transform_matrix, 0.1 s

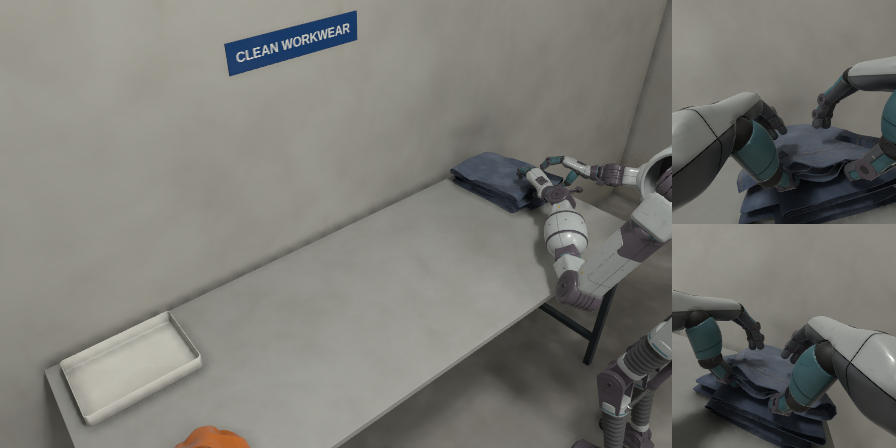R 688 -247 907, 59 44 -68, 75 1 66, 71, tips 19 9 153, 29 100 154, 6 101 154. L 713 -159 906, 60 -41 -68, -76 -3 -65, 72, tips 19 -8 153, 30 -100 155, 6 -101 154. Base. Camera -443 1646 2176, 67 -46 -58, -60 -80 -4
right matrix: -0.293 0.752 0.591 0.688 0.900 0.008 0.436 -0.247 0.323 0.659 -0.679 0.907; gripper: 0.071; thumb: 0.019 0.009 0.153; index: 0.029 0.100 0.154; middle: 0.006 0.101 0.154
left matrix: -0.253 -0.756 0.604 0.713 -0.910 -0.027 -0.414 -0.159 0.329 -0.654 -0.681 0.906; gripper: 0.072; thumb: 0.019 -0.008 0.153; index: 0.030 -0.100 0.155; middle: 0.006 -0.101 0.154
base: 0.000 0.000 0.000

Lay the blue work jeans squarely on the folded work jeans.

right matrix: -0.294 0.752 0.590 0.679 0.899 0.008 0.437 -0.245 0.324 0.659 -0.679 0.909; gripper: 0.066; thumb: 0.021 0.014 0.153; index: 0.030 0.101 0.154; middle: 0.006 0.101 0.155
left matrix: -0.253 -0.757 0.603 0.703 -0.910 -0.027 -0.415 -0.159 0.330 -0.653 -0.681 0.908; gripper: 0.069; thumb: 0.020 -0.012 0.153; index: 0.030 -0.101 0.155
